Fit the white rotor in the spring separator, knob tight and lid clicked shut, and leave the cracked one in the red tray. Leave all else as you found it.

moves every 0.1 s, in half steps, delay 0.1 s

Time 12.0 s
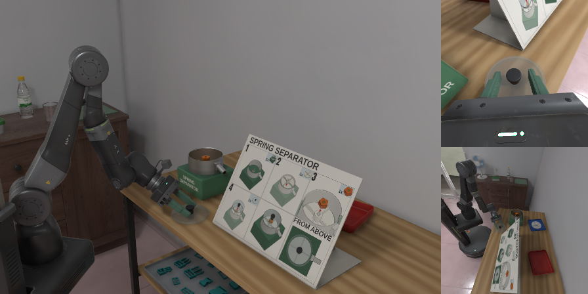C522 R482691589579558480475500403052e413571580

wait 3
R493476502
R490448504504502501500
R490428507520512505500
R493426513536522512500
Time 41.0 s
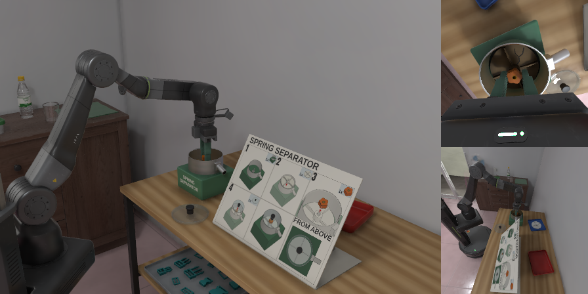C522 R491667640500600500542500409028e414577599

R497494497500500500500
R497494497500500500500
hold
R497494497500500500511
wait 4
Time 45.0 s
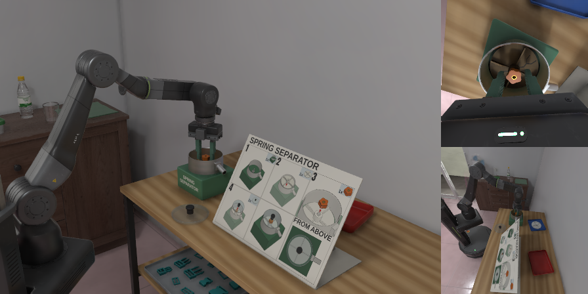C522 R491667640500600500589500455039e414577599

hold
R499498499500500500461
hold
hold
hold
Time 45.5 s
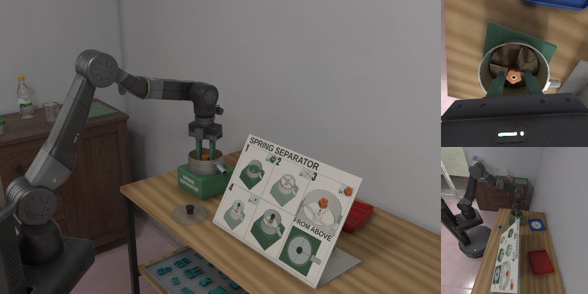C522 R492667640500600500588500453037e414577599

hold
hold
R499498499500476500500
R499498499499432499500
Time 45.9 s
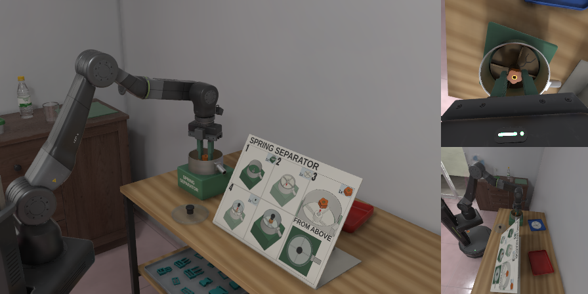C522 R491667640500600501589500455028e414577599

R499498499499402499500
R499498499499392499500
R499498499499392499500
R499498499499392499500
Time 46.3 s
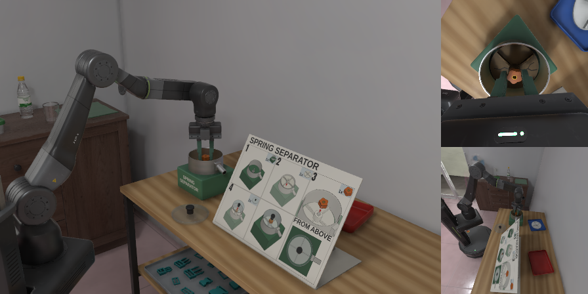C522 R491667640500600501597500524028e414577599

R499498499500392497500
R499498499501392499500
R499498499500392500500
R499498499500392497500
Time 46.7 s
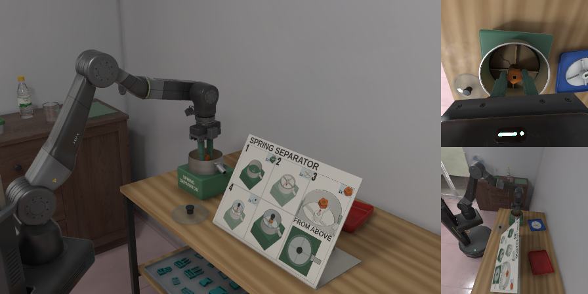C522 R491667640499600500551500586028e414577599

R499498499501392499500
R497498497500392500500
R497498497500392500500
R497498497500392500500
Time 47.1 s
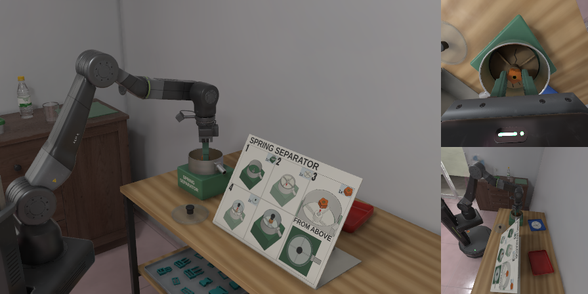C522 R491667640499600500473499596028e414577599

R497498497499390499500
R497498497499390499500
R497498497500392500500
R497498497500392500500
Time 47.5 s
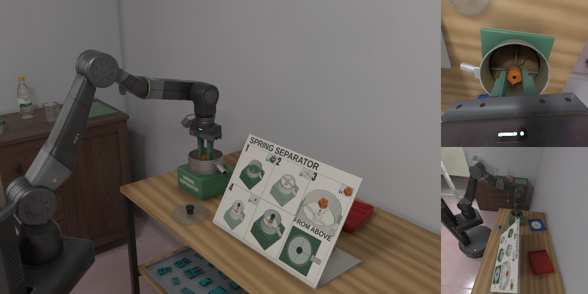C522 R491667640499600500412499547028e414577599

R497498497500392497500
R497498497501392499500
R497498497500392500500
R499498496499392499500
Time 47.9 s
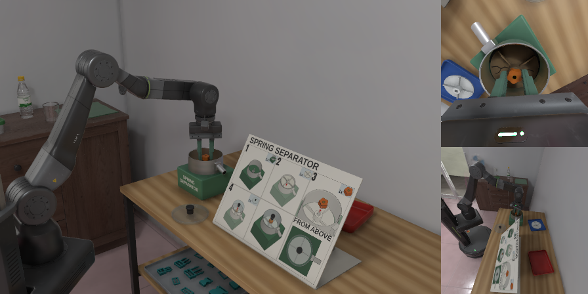C522 R491667640499600500405499469028e414577599

R499498496500392497500
R500496497500392497500
R499496499500392497500
R499496499500392497500
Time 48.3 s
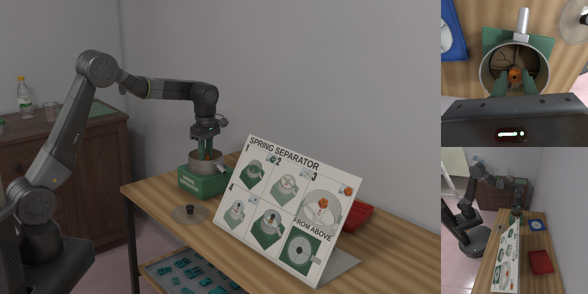C522 R491667640500600500457500410028e414577599

R499494499501392499500
R500494497500392500500
R497494497501416499500
R499498499500458497500
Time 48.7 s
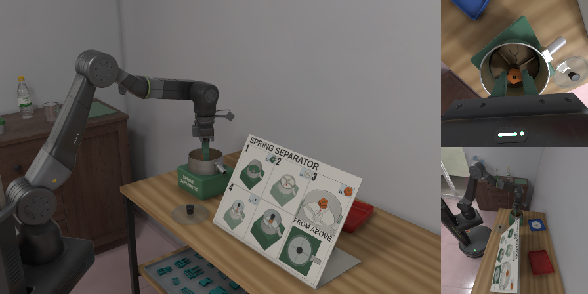C522 R491667640500600500533500406028e414577599

hold
hold
hold
R497470497500504500500
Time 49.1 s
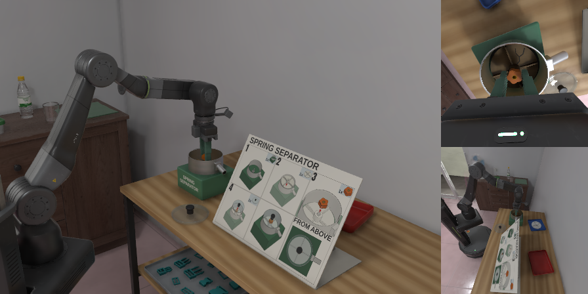C522 R491667640501600500543500409028e413577599

R491444497500510500500
R467438496500522500500
R445452497501532501500
R426470496501536501500
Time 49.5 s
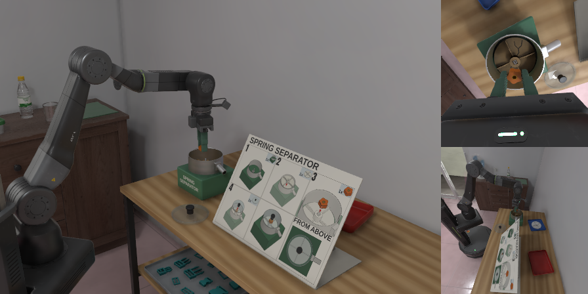C522 R486656639501600500528500404028e407573595

R418488496500538500500
R417500497499538501500
R418506496499538501500
R422514497501538501500
